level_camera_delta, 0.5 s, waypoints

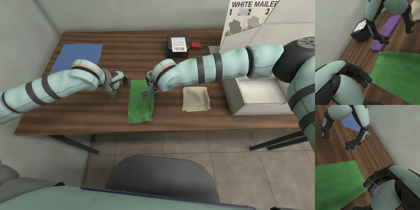R -27 472 335, 0 100 1, -42 -1 91, 40, tips 13 14 104, 18 66 105, 3 66 105. L -157 473 335, 0 100 -1, -42 -1 -91, 40, tips 13 -13 104, 18 -65 105, 4 -65 105. Base. Head 6 54. Camera 565, -1 88 47, 100 1 0

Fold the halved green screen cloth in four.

R488577502499504501499t500500500i500500500m500500500 L529579497500485500499t500500500i500500500m500500500 B500500500
